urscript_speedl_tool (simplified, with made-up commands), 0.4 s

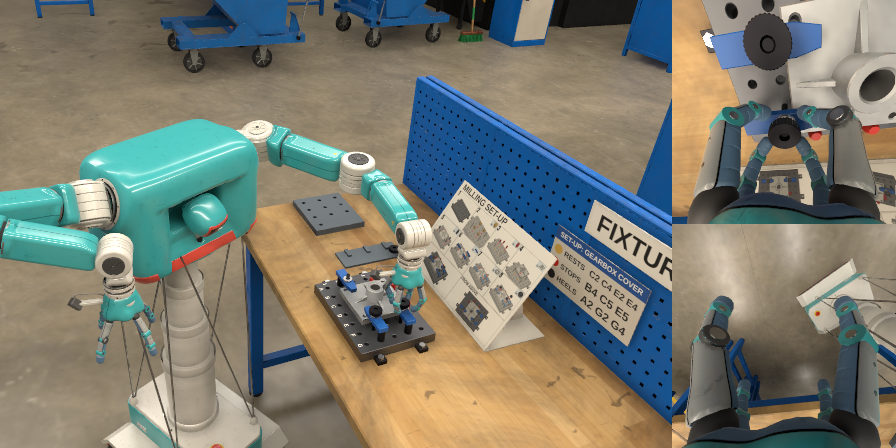R -388 913 967, -1 100 1, 49 0 87, 126, tips 0 -73 123, 72 0 123, 0 72 123, -72 0 123. L 235 986 1214, 0 100 0, -88 1 48, 42, tips 0 28 123, 28 0 123, 0 -28 122, -27 0 122. Base. Camera 1079, 3 53 85, 100 -6 0

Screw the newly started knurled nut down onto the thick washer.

right: speedl(in_tool([0.000, 0.000, 0.000, 0.00, 0.00, 0.00]), a=5)
right: rq_move(0)
right: set_thumb([0.000, 0.000, 0.000])
right: set_index([0.000, 0.000, 0.000])
right: set_middle([0.000, 0.000, 0.000])
right: set_ring([0.000, 0.000, 0.000])
left: speedl(in_tool([-0.001, 0.000, 0.001, 0.00, -0.01, -1.86]), a=5)
left: rq_move(171)
left: set_thumb([0.000, 0.000, 0.000])
left: set_index([-0.003, 0.000, 0.002])
left: set_middle([0.000, 0.002, 0.002])
left: set_ring([0.003, 0.000, 0.001])
set_base([0.000, 0.000, 0.000])
